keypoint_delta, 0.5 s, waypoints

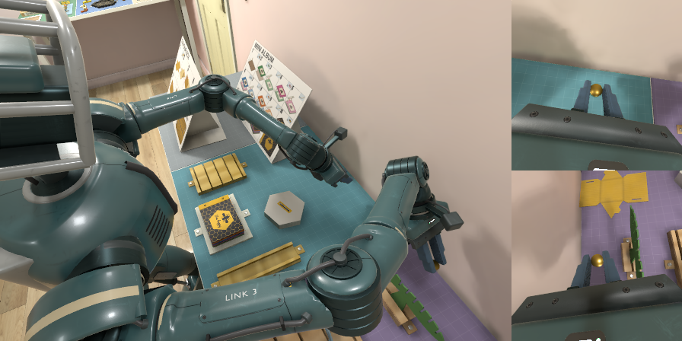R 334 589 235, 34 77 -55, -86 1 -52, 22. L 211 621 507, 64 74 19, 30 -1 -95, 22. Base. Camera 711, -5 75 66, 100 7 0

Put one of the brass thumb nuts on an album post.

R486463517496501497504501502 L493489495498500504501500496 B500500500
